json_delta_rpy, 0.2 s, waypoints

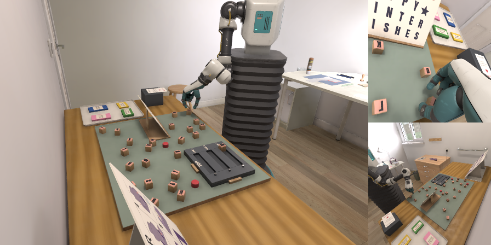R 396 -335 81, 0 0 -100, -5 -100 0, 15, tips 15 26 124, 15 69 125, 6 43 74, -10 40 66, -22 39 59. Base. Camera 1506 -187 534, -89 -14 -44, -17 99 2

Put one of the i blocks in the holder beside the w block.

{"arm": {"position": {"x": 0.6, "y": -0.8, "z": -0.6}, "rotation": {"roll": 0.0, "pitch": 0.3, "yaw": 0.1}, "thumb": {"thumb_x": 0.2, "thumb_y": 0.1, "thumb_z": 0.0}, "index": {"index_x": 0.3, "index_y": -0.7, "index_z": -0.1}, "middle": {"middle_x": 0.3, "middle_y": -0.1, "middle_z": 0.0}, "ring": {"ring_x": -0.1, "ring_y": -0.5, "ring_z": -0.5}, "little": {"little_x": 0.5, "little_y": 0.3, "little_z": 0.1}}, "base": {"forward": -10.6, "left": 22.2, "turn_left": -3.9}}
